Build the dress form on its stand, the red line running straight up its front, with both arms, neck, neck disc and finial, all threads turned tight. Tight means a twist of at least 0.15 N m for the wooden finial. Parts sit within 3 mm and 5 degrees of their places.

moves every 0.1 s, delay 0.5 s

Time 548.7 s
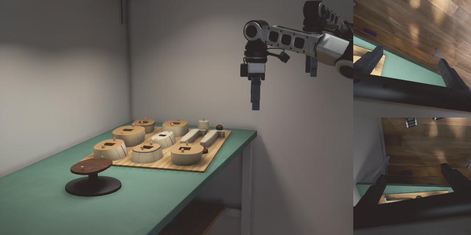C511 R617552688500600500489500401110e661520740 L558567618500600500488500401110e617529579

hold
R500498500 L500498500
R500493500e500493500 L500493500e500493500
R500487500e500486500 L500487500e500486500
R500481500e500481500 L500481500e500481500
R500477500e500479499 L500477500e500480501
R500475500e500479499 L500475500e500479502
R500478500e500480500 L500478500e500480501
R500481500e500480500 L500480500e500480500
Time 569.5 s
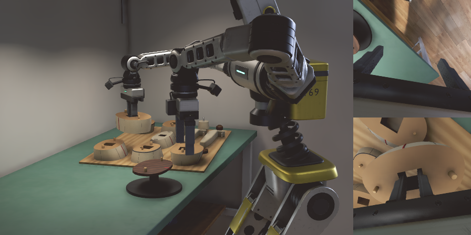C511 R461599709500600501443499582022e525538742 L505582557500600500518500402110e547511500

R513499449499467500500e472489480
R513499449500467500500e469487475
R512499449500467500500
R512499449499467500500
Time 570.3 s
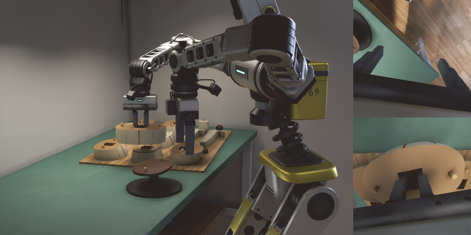C511 R471599666500600501400500499022e506531730 L505582557500600500518500402110e547511500

R512499449500467500500e479495454
R512500451499469499500
R510501456499472499500
R507502469500479500500
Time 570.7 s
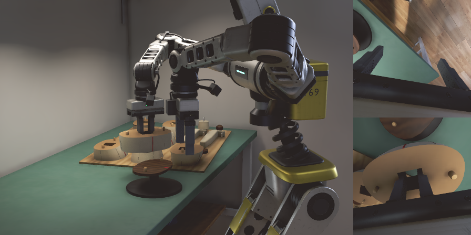C511 R477599641500600500417500445022e489528710 L505582557500600500518500402110e547511500

R505502482500488501500
R502501492499495500500
hold
hold
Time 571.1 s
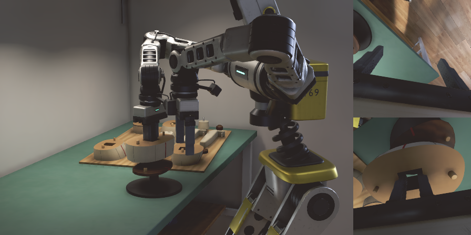C511 R481599621501600500447500415022e482527694 L505582557500600500518500402110e547512500

hold
hold
hold
R500502501500500501500
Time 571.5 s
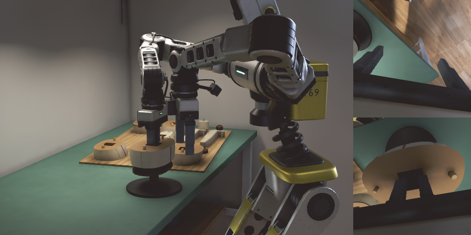C511 R483600614501600500462500407022e480528684 L505582557500600500518500402110e547512500

R499504501
R499504501
R500503500
R500502499
R500501499
hold
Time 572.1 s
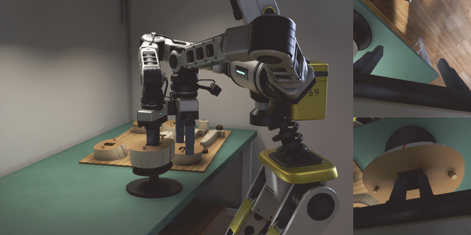C511 R483601614500600500462500407022e480529685 L505582557500600500518500402110e547512500

R501501500
hold
R501501501
R500500502
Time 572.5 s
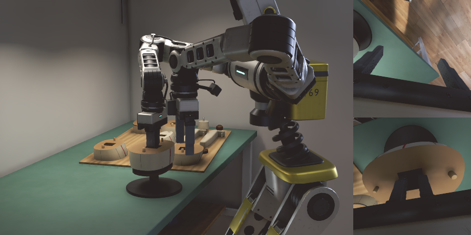C511 R483602614500600500462500407022e480529684 L505582557500600500518500402110e547512500

R498501501
R499502500
R500504500
R500505500
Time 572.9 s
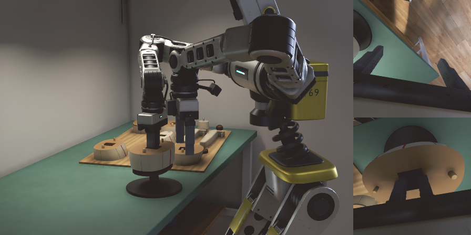C511 R483603614500600500462500407022e480529684 L505582557500600500518500402110e547512500

R500505500
hold
R500503500
hold
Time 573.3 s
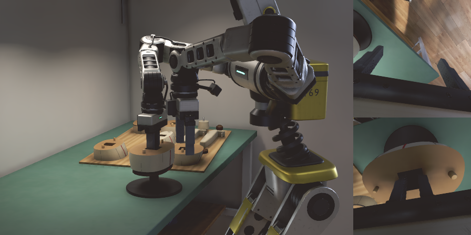C511 R483604615500600500462500407022e480530684 L505582557500600500518500402110e547512500

hold
hold
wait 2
R500503500500500500490
R500502500500500500490
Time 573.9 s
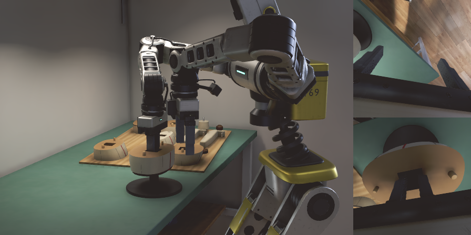C511 R483605615500600500462500407022e479531684 L505582557500600500518500402110e547512500

R500501499500500500495
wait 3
R500498501
R500494501
R500490500
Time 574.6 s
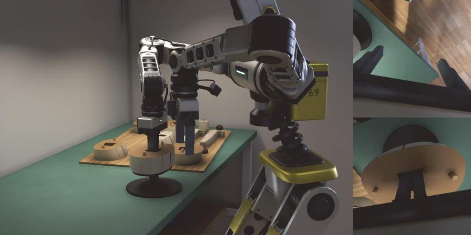C511 R483606614500600500462500407004e479531684 L505582557500600500518500402110e547512500

R500482501
R500476504500502500500
R502477514500507500500
R502483527500514500500e509487527
R503491540500520500500
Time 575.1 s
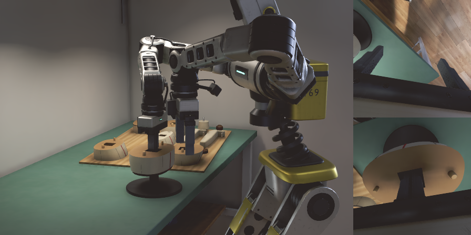C511 R483604615500600500462500407004e480530684 L505582557500600500518500402110e547512500

R504498550500525500500
R504501554500527500500
R504501554501527500500
R505503553501526499500
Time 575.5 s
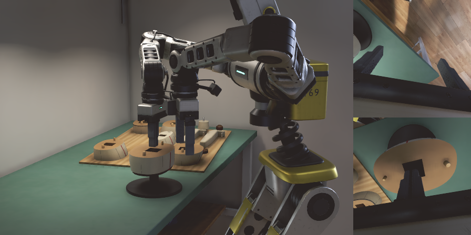C511 R483594619499600500455499411004e482524692 L505582557500600500518500402110e547511500

R505504553500526499500e539509547
R505505553500527500500
R506505553501527500500
R505505554501527500500
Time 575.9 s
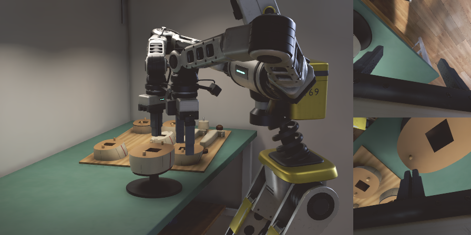C511 R485593641499600499425499434004e493525715 L505582557500600500518500402110e547511500

R505505554501527500500
R505505554501527499500
R505505554501526499500
R505505554501527500500
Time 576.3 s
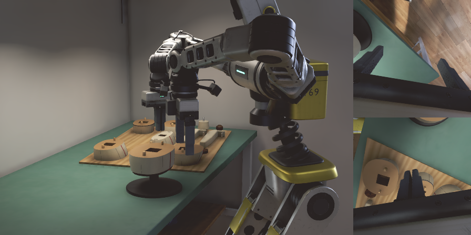C511 R487595664499600499405499469004e512532735 L505582557500600500518500402110e547511500

R505504554501527500500e549524505
R504504554500527500500
R504505553500527500500
R505505554501527500500
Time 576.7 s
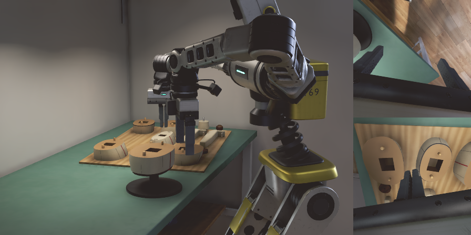C511 R490597688500600500401500510004e537542746 L505582557500600500518500402110e547511500

R505505554501526500500e526510496
R505505554501526500500e520509496
R504505553501527500500e514508496
R505504553501527500500e509505497
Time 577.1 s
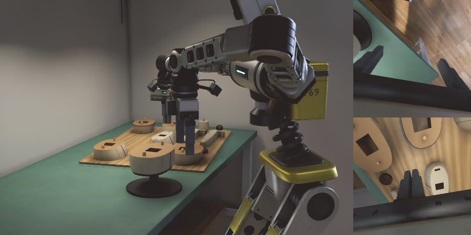C511 R492599711500600499413500550004e557551746 L505582557500600500518500402110e547511500

R505504553500526500500e504501499
R505505554500527500500
R504505554501527500500e495500501
R503504553501526500500e490500502
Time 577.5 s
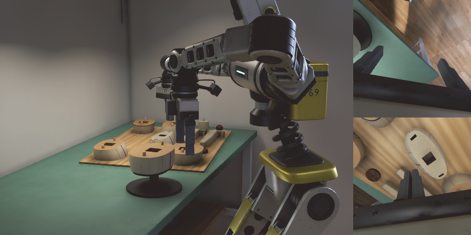C511 R495601735500600500440500580004e566555745 L505582557500600500518500402110e547511500

R503505552501526500500e487497503
R503507548501524500500e486495503
R503510542501521500500e486496502
R501511528501514500500
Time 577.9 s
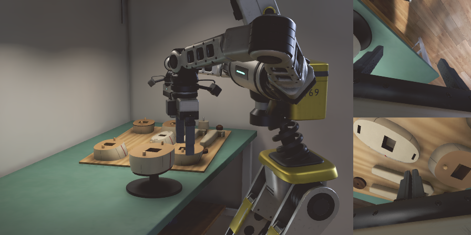C511 R497604759500600499478501598004e567556744 L505582557500600500518500402110e547511500

R499510514501507500500
R499506505
hold
R499500500
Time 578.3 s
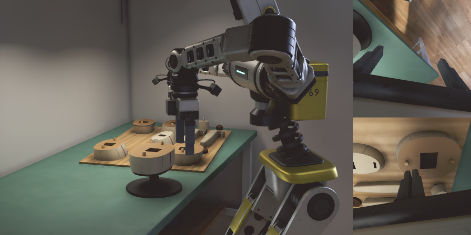C511 R500607781500600499516501599004e561554746 L505582557500600500518500402110e547512500

hold
hold
hold
R499506499
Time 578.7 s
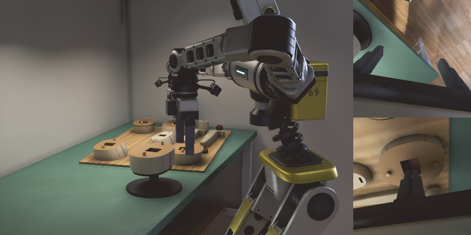C511 R500610787501600500526500597004e559554746 L505582557500600500518500402110e547512500

R498514499
R499520500
R499522500500500501500
R500519500
R500514500e499505499
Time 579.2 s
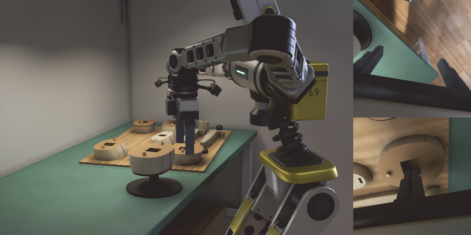C511 R500611786501600500526500597004e559554746 L505582557500600500518500402110e547512500

R500508500
R500503500500500500525
hold
R500499500
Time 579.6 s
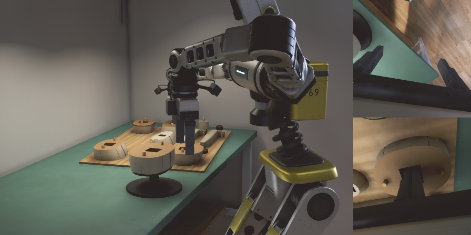C511 R499620786500600500526500597004e558554746 L505582557500600500518500402110e547512500

R500498500
R500497500
R500491500
R500482500
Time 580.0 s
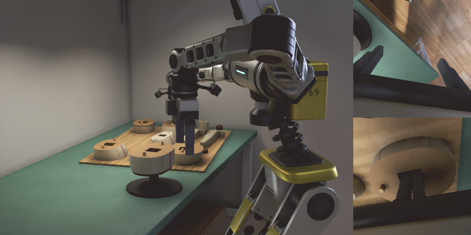C511 R499622786500600500526500597022e558555746 L505582557500600500518500402110e547511500

R500469499
R500459497e505496500
R499461487e507501499
R498469476
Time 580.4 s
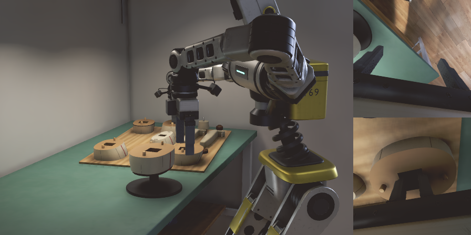C511 R499620786500600500526500597022e558555746 L505582557500600500518500402110e547511500

R496481463500501500500
R495490452
R495494447500501500500e511506497
R495494447500502500500e507498499
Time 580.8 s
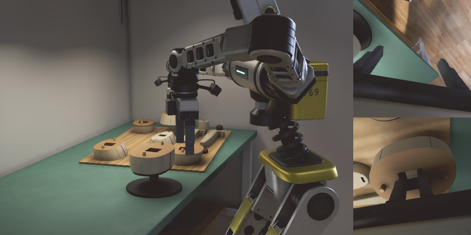C511 R499605784500600500526500597022e561554746 L505582557500600500518500402110e547511500

R495495447e505495500
R496495446499501499500e499496501
R495495446e494498502
R494495446499501500500e490499502
